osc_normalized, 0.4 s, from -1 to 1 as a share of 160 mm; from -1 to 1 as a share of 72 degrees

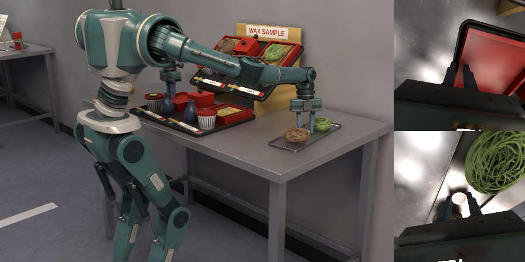R 489 -512 18, -14 -15 -98, 74 -68 0, 33. L 422 222 39, -1 -1 -100, -1 -100 1, 18. Base. Camera -889 -1487 606, 61 72 -33, 75 -66 -3

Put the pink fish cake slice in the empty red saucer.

[-0.032, 0.051, 0.178, -0.001, 0.000, -0.005, 0.40, -0.025, 0.048, 0.179, -0.005, -0.004, -0.035, 0.66, 0.000, 0.000, 0.000]
